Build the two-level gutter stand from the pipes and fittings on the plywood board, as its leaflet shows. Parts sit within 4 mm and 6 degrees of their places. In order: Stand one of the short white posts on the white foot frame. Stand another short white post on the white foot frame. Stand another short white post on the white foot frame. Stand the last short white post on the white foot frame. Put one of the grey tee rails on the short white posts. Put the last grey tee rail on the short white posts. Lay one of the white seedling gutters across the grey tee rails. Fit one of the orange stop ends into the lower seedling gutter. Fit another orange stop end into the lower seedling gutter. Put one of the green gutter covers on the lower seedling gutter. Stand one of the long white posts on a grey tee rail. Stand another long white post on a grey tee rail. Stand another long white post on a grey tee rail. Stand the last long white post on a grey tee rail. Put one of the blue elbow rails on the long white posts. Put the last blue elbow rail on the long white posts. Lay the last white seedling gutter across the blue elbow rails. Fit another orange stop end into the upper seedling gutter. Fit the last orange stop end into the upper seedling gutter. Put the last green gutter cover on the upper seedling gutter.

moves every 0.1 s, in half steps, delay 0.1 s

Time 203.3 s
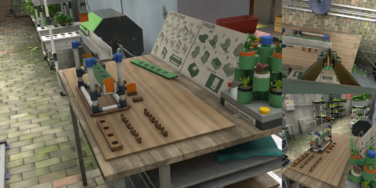C523 R425562654501600499466501594003e344442576

R496528502
R500512500
hold
hold
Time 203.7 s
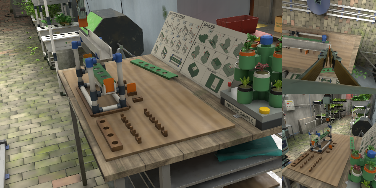C523 R425567655500600500466500594003e345443577

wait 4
R500502500
R500508500
R500512500
R500512500
